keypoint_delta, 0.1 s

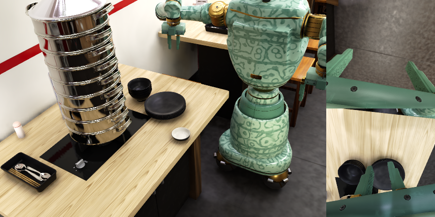R -7 728 1520, -5 100 -2, 97 4 -24, 30. L 502 724 971, 0 100 0, 84 0 -54, 110. Camera 993, -5 59 81, 100 8 0

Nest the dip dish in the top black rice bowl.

R506517459495498487497500503 L500500499
